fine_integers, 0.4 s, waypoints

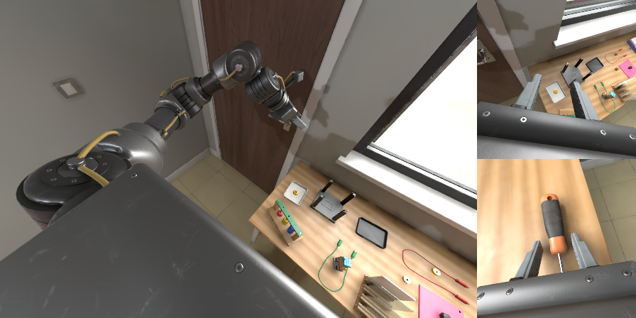R 336 -752 20, -7 -68 -73, -99 10 0, 48. L 610 141 507, 54 -49 -68, -67 -75 0, 49. Base. Camera 111 44 869, 50 36 -79, 59 -81 0
33633,-75234,2048,16763,-18545,6607,4769,60965,14144,50750,24723,-9427,10728,4877,0,0,0

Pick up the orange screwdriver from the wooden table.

33650,-75230,2004,16795,-18527,6638,769,60978,14100,50683,24620,-9511,10824,4877,49,0,5
